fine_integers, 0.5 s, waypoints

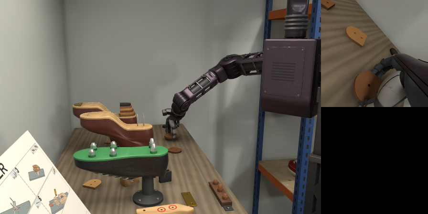R 592 -63 22, 0 0 -100, 87 -49 0, 54, tips 13 6 105, 20 72 105, 6 73 105, -8 34 49, -18 34 44. Base. Camera -283 962 456, 66 -72 -22, -74 -68 -1
59239,-6317,2210,-27094,-15856,-41,5403,1272,625,10471,1966,7248,10528,555,7328,10505,-807,3364,4911,-1781,3373,4413,0,0,0

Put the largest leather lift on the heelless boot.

59239,-6317,13210,-27072,-15985,45,3912,1442,2948,10165,1869,5993,10432,544,6294,10380,-808,3464,4733,-1753,3379,4392,-28,-18,-1
